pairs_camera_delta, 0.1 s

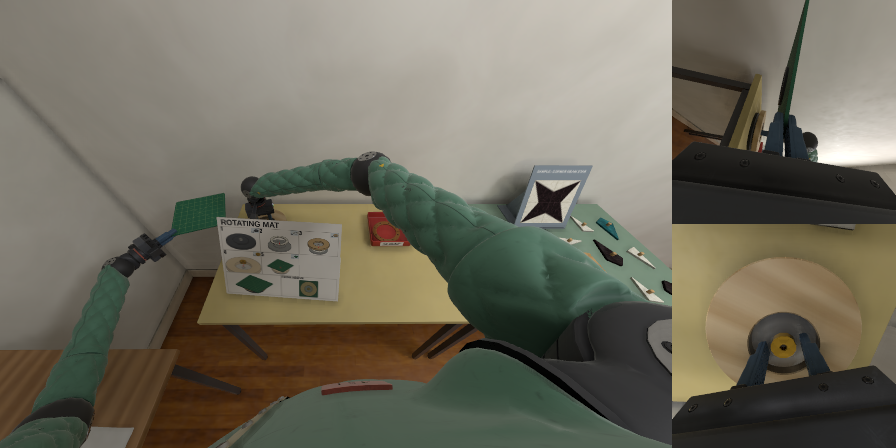R -326 -4 1030, -1 66 75, -96 19 -18, 43. L -674 36 932, 58 -61 55, 1 -66 -75, 5. Base. Head -14 48. Camera 814, 1 -66 -75

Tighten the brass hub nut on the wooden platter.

R: position x=+1 y=-1 z=+1 rotation rx=+0.1 ry=-18.2 rz=-20.6 | L: position x=+0 y=+0 z=-1 rotation rx=+0.7 ry=+0.3 rz=-0.2 grip=-5 | base forward=+0 left=+0 turn_left=+0.0
